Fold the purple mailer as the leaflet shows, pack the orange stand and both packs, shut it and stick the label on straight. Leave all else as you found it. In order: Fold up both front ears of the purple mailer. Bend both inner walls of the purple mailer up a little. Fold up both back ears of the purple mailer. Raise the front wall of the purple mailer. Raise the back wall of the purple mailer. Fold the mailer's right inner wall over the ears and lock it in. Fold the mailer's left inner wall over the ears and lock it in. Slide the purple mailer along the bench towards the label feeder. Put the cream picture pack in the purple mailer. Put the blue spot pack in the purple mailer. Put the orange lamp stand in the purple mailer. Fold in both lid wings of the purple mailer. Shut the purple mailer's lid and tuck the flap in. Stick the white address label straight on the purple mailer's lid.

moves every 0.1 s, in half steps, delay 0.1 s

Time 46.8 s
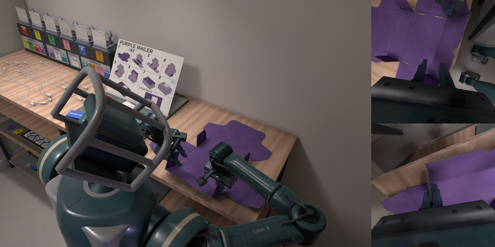C538 R538707423506599512423497563002e579656356 L503693444548587510452535420030e418662483

R507506507468500525500 L523504473504508499500
R506506507468500523500 L545506450508514498500
R505506505468500523500 L557506437509516496500
R507508505468500523500 L553506440509514496500
R507508505470500524500 L531504461506510499500
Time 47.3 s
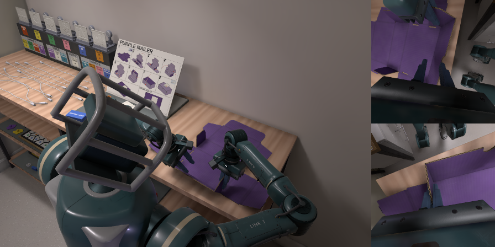C538 R540708425484597484423498564002e576658364 L512695434551586510446541427030e435662480

R505508505472500522500 L511500485
R503506504482500512500
hold
R500504500498500500500
hold
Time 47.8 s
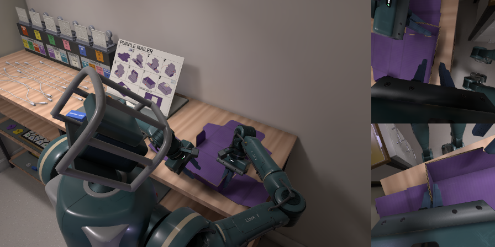C538 R541708426472591469423498564002e573660369 L515695431551585510443542429030e437662479

hold
R500504500500500500500
hold
L506510501500500500483
L517526503
L524538505498498500500
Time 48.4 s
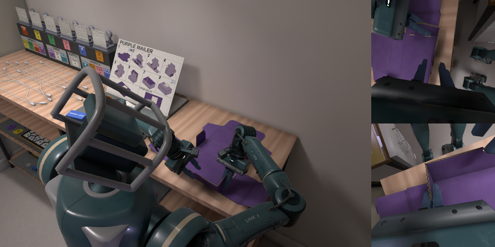C538 R541708426472591468423498564002e573660370 L515696431551585510443542429021e438664479

L526542505
L519534504
hold
hold
hold
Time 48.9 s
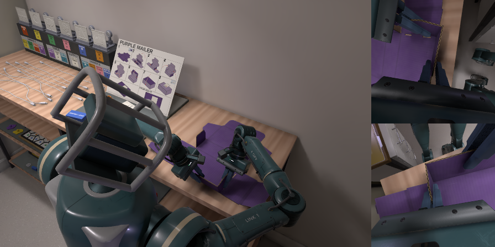C538 R541708426472591468423498564002e573660370 L520704431551586510444541428013e439667478

L502500500500498500487
hold
hold
hold
R500504498500500500518
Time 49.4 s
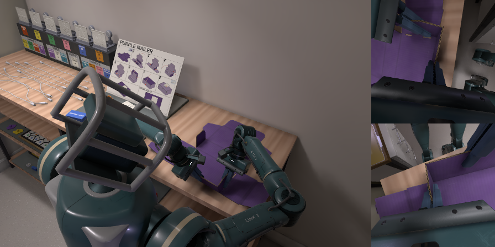C538 R541708426472591468423498564002e573660370 L520704431551586510445541428002e439667478

hold
hold
hold
hold
hold
R508478509500500500520e499478504
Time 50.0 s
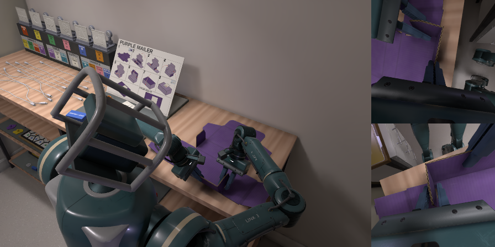C538 R541709425471590468423498564020e573660369 L520704431551585510445542428002e439667478

R519440523e491438516 Le500492502
R524424528500506502540e489432517 L498500502495502505500
R521444524501514506540e493456506 L501498504484502511500
R518474519500524510540e500488498 L501498506477500519500
R513494516500532512537e507510493 L503498505475500519500
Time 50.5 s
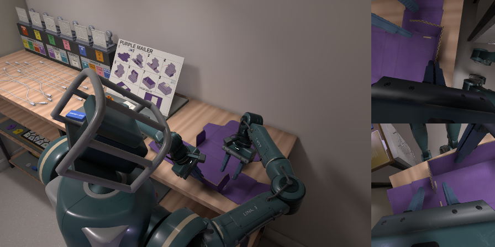C538 R545696431467590471428496569054e572649372 L520703432547588504442534426002e439666478

R511502512501534514500e511516483 L501498506475500519500
R510504510501536514500 L501500506475500519500
R511502512501536514500 L501500506475500519500
R511502514501534516500 L501500506475500519500
R511504514501534516500 L501500506480500514500
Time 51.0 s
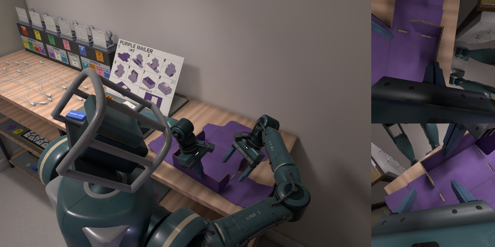C538 R548696434448584485455488588087e575653367 L521703434530594484438506422002e440667478

R513502514501536514500
R513502514499536515500 L500500500496500501500
R511502514501534514500 L500500500498500500500
R513502514501534514500
R513502514501534514500 L502500500
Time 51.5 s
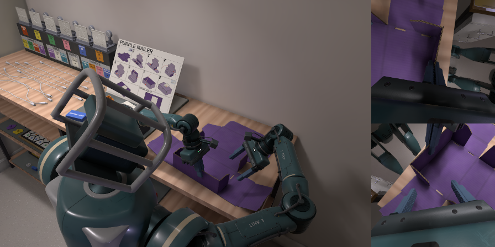C538 R552697438435576504487484598087e577658360 L521703434526594478438498422002e440667478

R515502515501536516500
R513502516501536516500
R515502515501534514500
R515502513501534514500
R515502513501534514500e507504466
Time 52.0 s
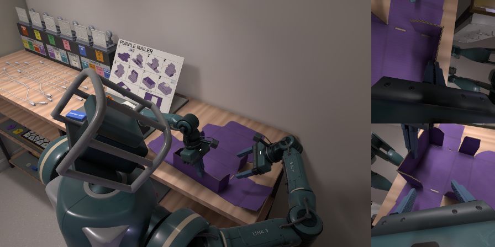C538 R555697442431567527522484596087e579662352 L521703434526594478438498422002e441667478

R517500515501536516500
R517500515501536514500
R517502515501534514500
R517502515501534514500
R519502514501536516500
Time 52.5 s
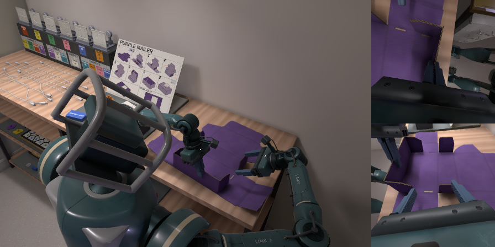C538 R560697446435557549553488584087e581664344 L521703434526594478438499422002e441667478

R519502514501536516500
R519502514501534514500
R519504512501534514500
R517508513503532516500
R510518518509524516500
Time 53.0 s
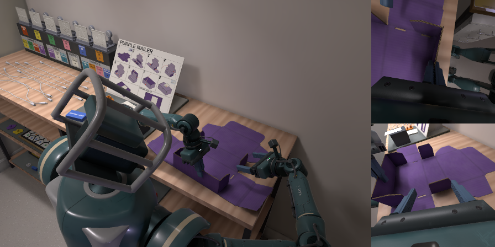C538 R565698450447548569578497562087e581666337 L521703434526594478438499422002e441667478

R495536526518512519500
R490536520517504515500
R494520509509502506500
R500502502
R500500500502500500500
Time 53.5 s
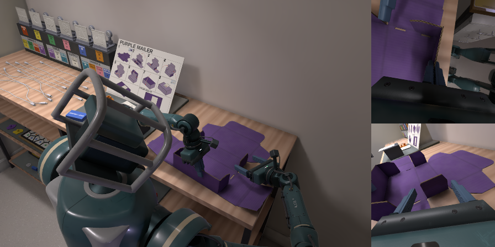C538 R564704454448534578584500555087e580675337 L521703434526594478438498422002e441667478

hold
hold
R486508519
R475516538
R470518543
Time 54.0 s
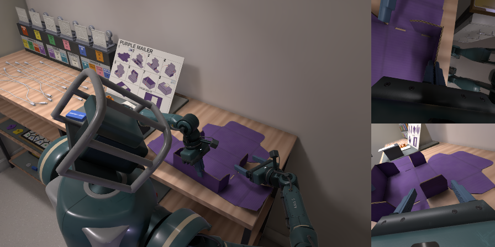C538 R562705456448534579584500555087e579676341 L521703434526594478438499422002e441667478

R474516534
R478510515
R485502495
R488484482502494502500
R487468476505488505500
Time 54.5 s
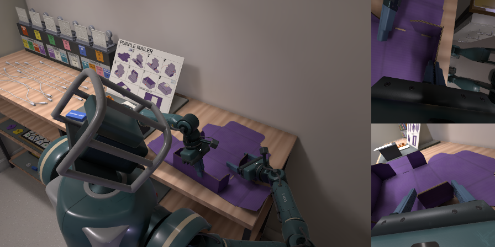C538 R557707461448534579584500555087e579677343 L520703434525594477437498422002e441668478

R484462473507486507500e503496485
R480462469509484506496e503496483
R477464466509484506500e502500479
R474468462508484509500e501500477 L503500505
R472474461508484509500
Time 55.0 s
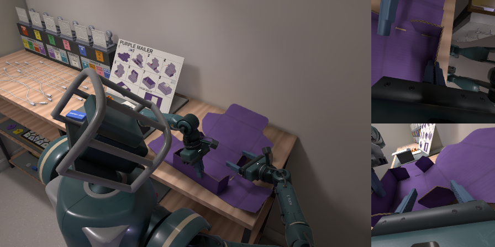C538 R553698454437525574576499565084e579677338 L520703434525594476437497423002e441668478

R471478459506484507496
R471486457506484507500
R471494457506484507496
R471502457506484509500
R471508459506486507500
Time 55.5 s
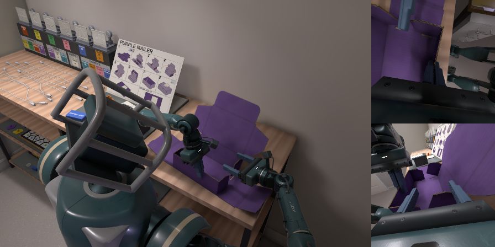C538 R547694444427517567567499574077e579678332 L520703434525594476437497423002e441668478

R477514468503490505500
R483516477501494504500
R491514487
hold
hold
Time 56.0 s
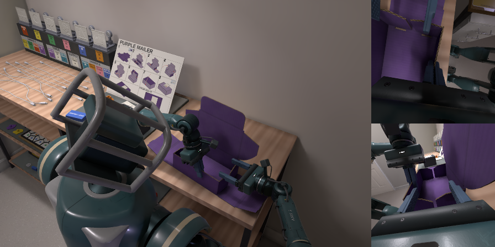C538 R543695438424512563564499577076e578680329 L520703434525594477437498423002e440668478

L503500504500498498522
hold
R497512496498498500500 L503500504500498500500
hold
hold
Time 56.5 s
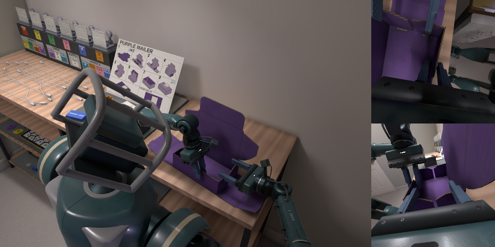C538 R543695438423511563563500577077e578680329 L521703434526594477438498422024e440668478

hold
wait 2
L493478504502502500500
L478440511504504497500
L473432518506512499532
L476460521510522500500
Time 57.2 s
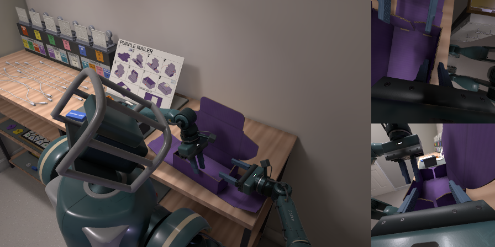C538 R543695438423511563563500577077e578680329 L517693436526594478435501424029e438663479

L484488524515530501500
L487500525517534503500
L487502525517534503500
L487502525519534502500
L489502525518534500500
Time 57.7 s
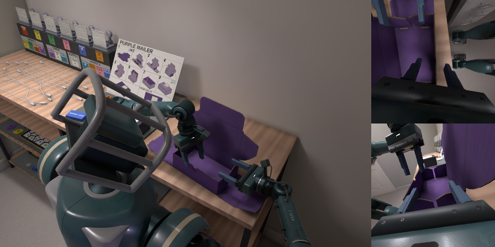C538 R543695438423511563563500577077e578680329 L513692443519597486415509448056e437659480

L489504525516534501500
L489502525517534503500
L489502525519532502500
L489502525518532500500
L489502525516534501500
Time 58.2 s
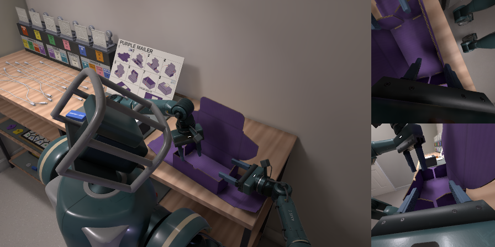C538 R543695438423511563563500578076e578680329 L510692449515599497403514478056e435657480

L489502525517534503500
L489502525517534503500
L489500527518534500500
L489500527518534500500
L491502526516532501500
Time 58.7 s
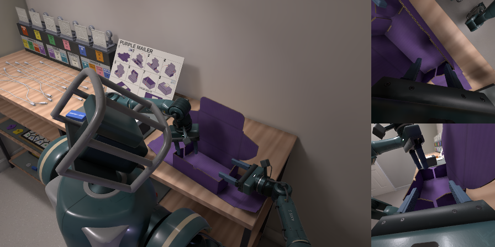C538 R543695438423511563563500578076e578680329 L507692456515599508402514512056e432655481

L491502524517532503500
L491500524517534503500
L491500524517534503500
L491502524518534500500
L491502524518534500500
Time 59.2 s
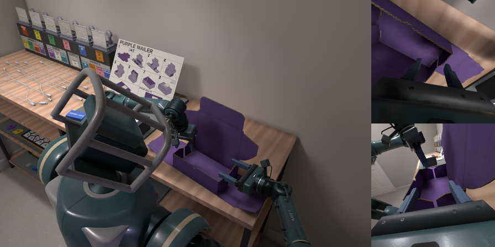C538 R543695438423511563563500578076e578680329 L504693462517597519410508543056e427654482

L491500526516534501500
L491500524516532501500
L494500520515526501500
hold
L500500502
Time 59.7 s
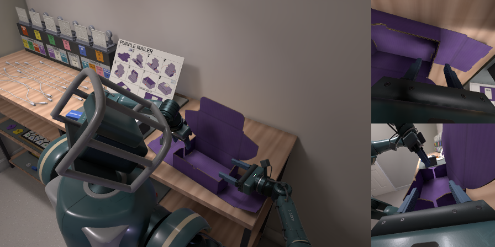C538 R543695438423511563563500578076e578680329 L502693467522594526423500564056e422654483

hold
hold
L505522505502500498479
L508544511505500497460
L511554512505500497500
L511550512505500495500
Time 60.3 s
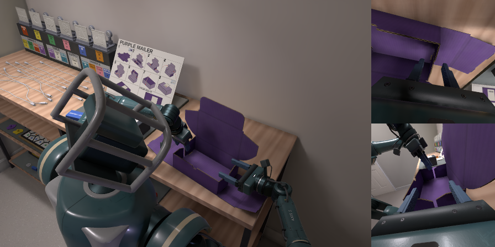C538 R543695438423511563563500578076e578680329 L503700469524593529423500564035e422657483

L511546512503500495500
L508542511504500497500
L510540510504500497500
L510538510504500497484
L508530509
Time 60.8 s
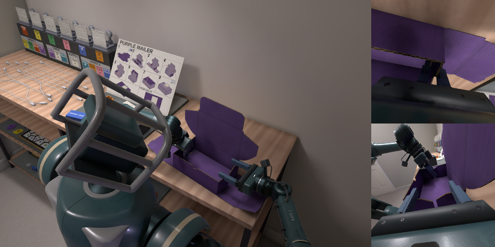C538 R543695438423511563563500578076e578680329 L506711472527591532423500564015e422663482

L503522505
L500516500
L500518500
L500520500
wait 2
R498496498
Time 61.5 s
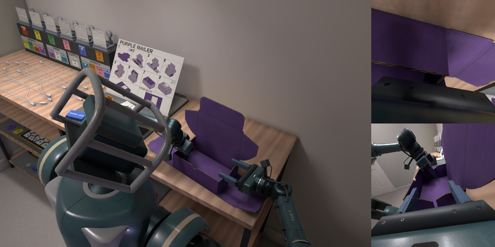C538 R543695438423511563563500577076e578680329 L506713472527591532423500564002e422664482

R501482496498498498460
R526474476501498496460
R551480459502498491460
R549496459505494483460
R531506471507490472460
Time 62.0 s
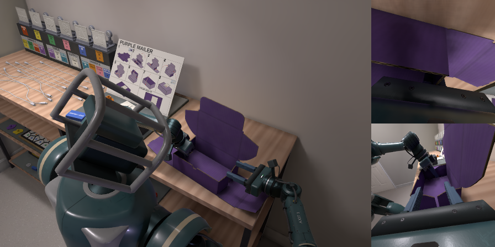C538 R550691431423516561561494579046e578676324 L506713472527591532423500564002e422664482

R520510480510488467460
R523512481509488465463
R523514481509488465500
R521514482509488465500e503482495
R521512482510488467500e502482491
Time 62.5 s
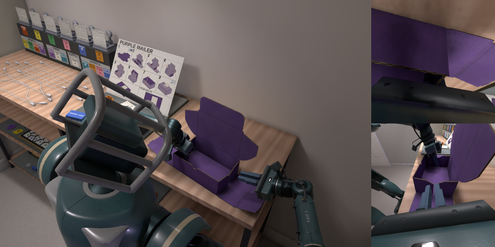C538 R555694425424535555546470583001e579672322 L506713472527591532423500564002e422664482

R523512481510488467500e502482491
R522514479507488466500
R523512481509488465500
R525512481509488465500
R525512481510488467500
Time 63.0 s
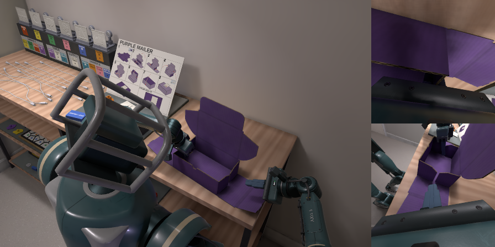C538 R561697419432553551524451584000e579668319 L506713472527591532423500564002e422664482

R525512481510488467500
R525512483507488466500
R525510483507488466500
R525510483509488465500
R525512483510488467500
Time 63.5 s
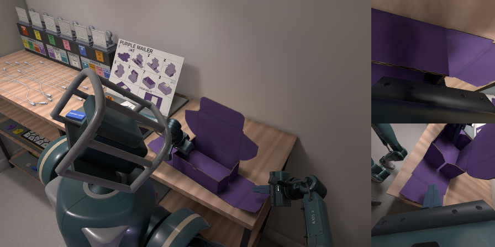C538 R568699414446568549498440580000e579666314 L506713472527591532423500564002e422664482

R525512483510488467500
R525510483510490467500
R525510481509490465500
R527510482509488465500
R527510482508488468500
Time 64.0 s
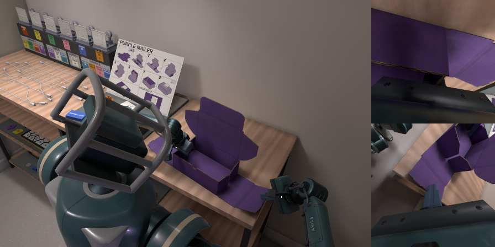C538 R574702409463578551470438573000e577664308 L506713472527591532423500564002e422664482

R525508485508488468500
R523508485508490468500
R516506491506494480500
hold
hold
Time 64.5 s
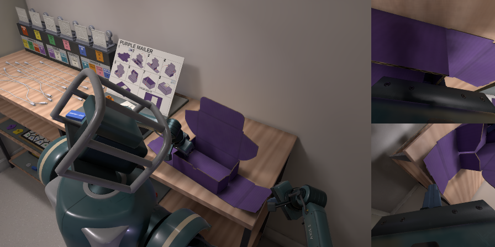C538 R579703405476581554452442566000e575662303 L506713472527591532423500564002e422664482

hold
hold
hold
R501502504
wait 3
R501536504
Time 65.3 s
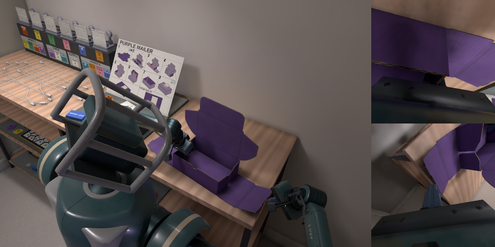C538 R579703406476581554453442566000e575662303 L506713472527591532423500564002e422664482

R494566509
R474554524502500502500
R451520543503500504500
R441502551503500505500
R441496551506498507500e511508536
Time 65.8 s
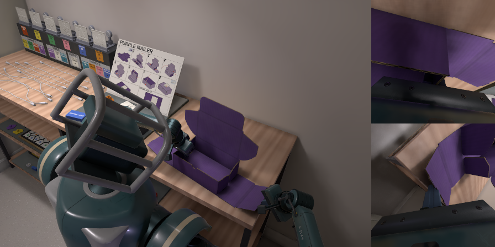C538 R572711412475579556454439565000e576666307 L506713473527591532423500564002e421664482

R442488546504492511500
R462466536507488513514
R476444523512484518500
R473448526517480521530
R466460531517478523500
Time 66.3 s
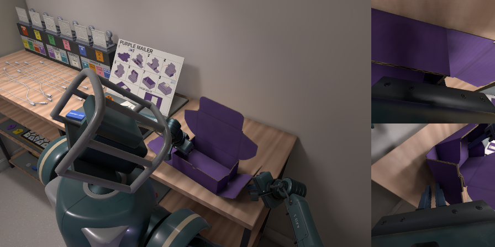C538 R561702421458569558456428554020e578667314 L506713473527591532423500564002e422664482

R464470534517476523530
R459478539513476516500
R455484542508478509500
R454490544503484504500
R455494542500490500500e506500548
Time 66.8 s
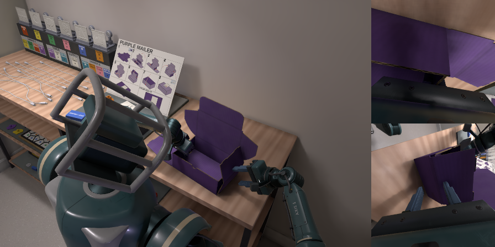C538 R551696430439558554457418539050e580671323 L506713473527591532423500564002e421664482

R464500534496498493500
R474502524493502485500
R483504516489506478500
R490506510484508473500
R495508507483510469500
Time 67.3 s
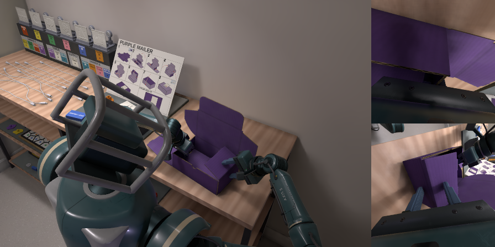C538 R544696436449570550446429545050e581667335 L506713473527591532423500564002e422664482

R498510509485510468500
R500510508487508466500
R502510508487508466500
R504512507487510466500
R504514507489510466500
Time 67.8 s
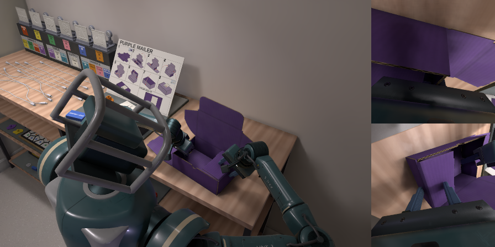C538 R543697438477587544432453556050e581660344 L506713473527591532423500564002e422664482

R506514507489508466500
R506514507491506465500
R506514507491506465500
R506518507493506465500
R508530511495504466500
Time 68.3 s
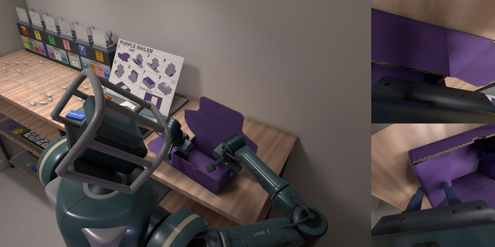C538 R543700439508592538425481563050e579655355 L506713473527591532423500564002e422664482

R510544510498504468460
R513550502495502475460
R511548496491500484462
R509538496493500493500
R507522494496498499500
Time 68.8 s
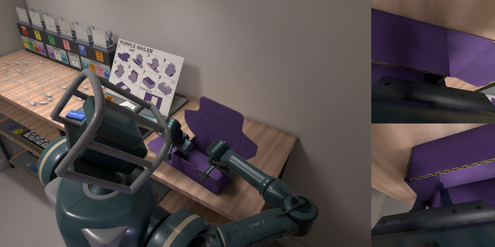C538 R546708439528590533424499565025e577656361 L506713473527591532423500564002e422664482

R511518492
R514516489
hold
hold
hold
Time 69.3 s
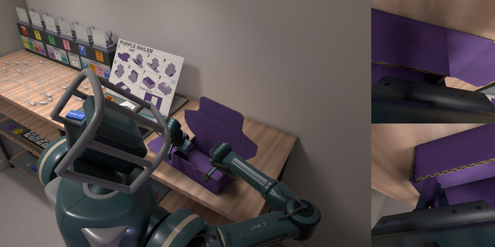C538 R547708438525590536424496564018e578656358 L506713473527591532423500564002e422664482

hold
hold
hold
hold
hold
